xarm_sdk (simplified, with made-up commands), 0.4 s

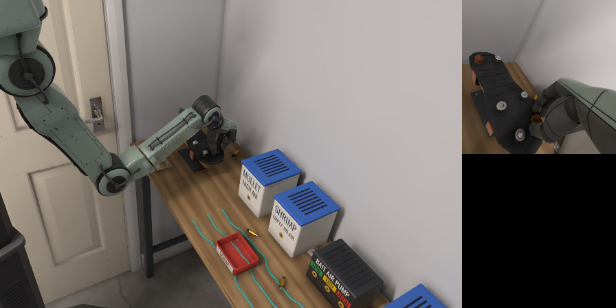R 657 -108 119, 0 1 -100, 100 7 0, 23, tips 20 35 149, 31 77 150, 9 77 150, -13 48 80. Base. Camera -297 -788 1014, 66 43 -62, 60 -79 9
arm.set_servo_cartesian([657.3, -108.5, 119.2, -179.9, -0.5, 94.1])
arm.set_gripper_position(167)
arm.move_thumb(19.5, 35.3, 148.7)
arm.move_index(31.1, 77.1, 150.0)
arm.move_middle(8.5, 76.8, 149.6)
arm.move_ring(-13.4, 48.2, 79.7)
base.move(0.0, 0.0, 0.0)

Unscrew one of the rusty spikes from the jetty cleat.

arm.set_servo_cartesian([658.0, -107.4, 118.2, -180.0, 0.1, 61.8])
arm.set_gripper_position(168)
arm.move_thumb(18.9, 34.9, 147.9)
arm.move_index(30.8, 77.8, 149.3)
arm.move_ring(-13.6, 48.4, 79.5)
base.move(0.1, 0.0, 0.0)
